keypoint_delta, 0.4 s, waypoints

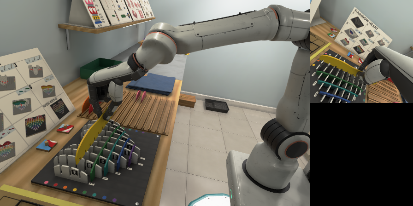R -127 335 529, -8 100 3, -96 -9 27, 0, tips 22 57 176, 23 76 178, 9 65 89, -14 60 80, -31 59 72. Base. Camera 1302, 5 46 89, 99 -12 0

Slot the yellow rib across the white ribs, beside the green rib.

R500506497506500496497499498t501513495i502487495m500500500r499500500l501500500 B500500500
